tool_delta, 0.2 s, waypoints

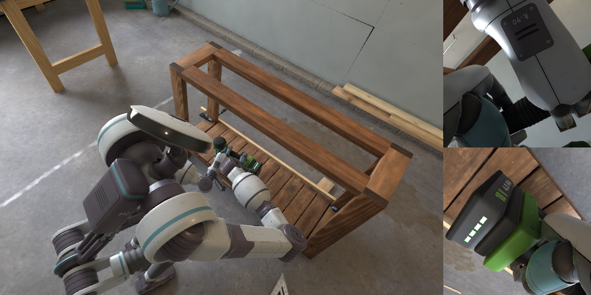R 210 1214 855, 44 8 89, -11 99 -4, 0, tips 22 68 147, 30 79 154, 6 71 153. L 117 1238 872, 44 40 80, -16 92 -37, 28, tips 21 -25 153, 22 -94 155, 8 -54 88. Base. Camera 1585, 5 80 59, 100 -6 0

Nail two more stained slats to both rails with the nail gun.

R499498498498500499500t503513494i499482495m500497498 L499501501500500500499t500500500i500502500m500500510 B500500500
